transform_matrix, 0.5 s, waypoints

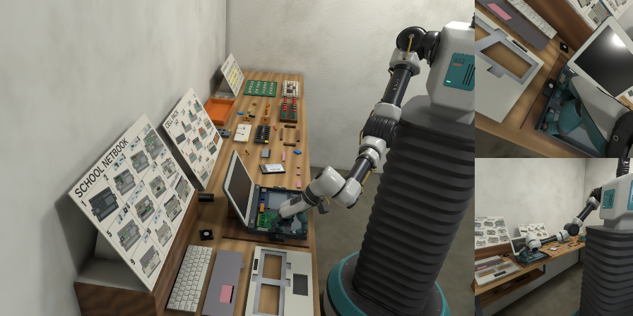R 587 -276 23, -3 5 -100, 50 -87 -6, 22, tips 19 21 108, 17 72 107, 7 44 74, -10 40 66, -21 39 60. Base. Camera 1413 114 810, -70 -52 -50, -61 79 3
matrix: 0.868 0.496 -0.027 0.587 0.496 -0.867 0.052 -0.276 0.002 -0.058 -0.998 0.023; gripper: 0.022; thumb: 0.019 0.021 0.108; index: 0.017 0.072 0.107; middle: 0.007 0.044 0.074; ring: -0.010 0.040 0.066; little: -0.021 0.039 0.060
base: 0.000 0.000 0.000

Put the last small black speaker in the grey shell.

matrix: 0.864 0.502 -0.024 0.587 0.503 -0.863 0.044 -0.275 0.002 -0.050 -0.999 0.046; gripper: 0.021; thumb: 0.017 0.022 0.107; index: 0.017 0.072 0.108
base: 0.000 0.000 0.001
